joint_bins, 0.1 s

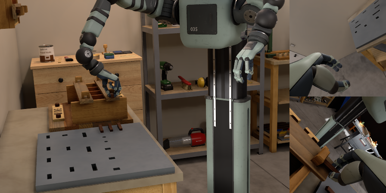R joints 115 23 1 86 -11 -63 -147, 418 -272 142, -3 3 -100, -74 67 4, 8, tips 13 28 104, 20 49 105, 5 49 105, -9 36 47. L joints 152 22 -25 119 -19 2 -40, 473 347 270, 0 0 -100, -98 19 0, 35, tips 13 -16 104, 20 -63 105, 5 -63 105, -8 -34 55. Torso joints 832. Base. Camera 1725 906 540, -77 -59 -23, -60 80 -5

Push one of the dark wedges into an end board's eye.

129 126 126 130 128 129 126 0 128 131 127 127 126 127 128 126 128 128 128 128 128 128 128 128 128 128 128 109 128 128 128 128 128 128 128 128 128 128 128 128 128 128 128 128
